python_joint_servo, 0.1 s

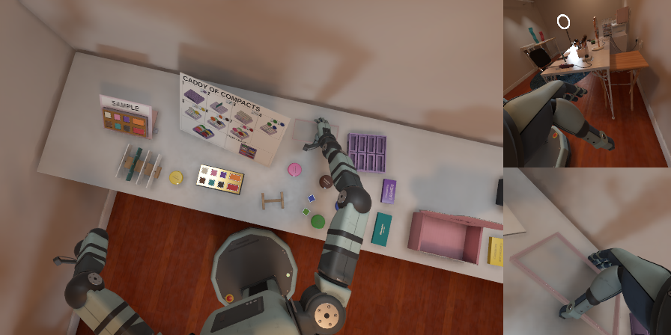R joints 90 43 16 59 -3 5 -14, 580 -499 13, 12 12 -99, 86 -51 4, 81, tips 12 -15 101, 18 93 102, 3 92 104, -10 93 101. L joints 98 28 7 70 72 -33 126, 345 548 101, -4 57 -82, 100 -1 -6, 81, tips 12 14 102, 18 -89 104, 4 -93 104, -11 -93 101. Torso joints 825. Base. Camera 392 -143 1239, 12 -4 -99, -36 -93 -1
right.servo_j([1.568, 0.758, 0.285, 1.024, -0.047, 0.089, -0.251])
right.gripper.move(0.081)
right.move_thumb(0.012, -0.015, 0.101)
right.move_index(0.018, 0.093, 0.102)
right.move_middle(0.003, 0.092, 0.104)
right.move_ring(-0.010, 0.093, 0.101)
left.servo_j([1.715, 0.484, 0.119, 1.215, 1.255, -0.577, 2.203])
left.gripper.move(0.081)
left.move_thumb(0.012, 0.014, 0.102)
left.move_index(0.018, -0.089, 0.104)
left.move_middle(0.004, -0.093, 0.104)
left.move_ring(-0.011, -0.093, 0.101)
torso.move(0.825)
base.move(0.000, 0.000, 0.000)

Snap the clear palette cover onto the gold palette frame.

right.gripper.move(0.077)
right.move_thumb(0.012, -0.013, 0.102)
right.move_index(0.018, 0.088, 0.104)
right.move_middle(0.003, 0.087, 0.105)
right.move_ring(-0.010, 0.088, 0.102)
left.move_thumb(0.013, 0.014, 0.101)
left.move_index(0.018, -0.092, 0.102)
left.move_middle(0.004, -0.092, 0.104)
left.move_ring(-0.011, -0.092, 0.101)
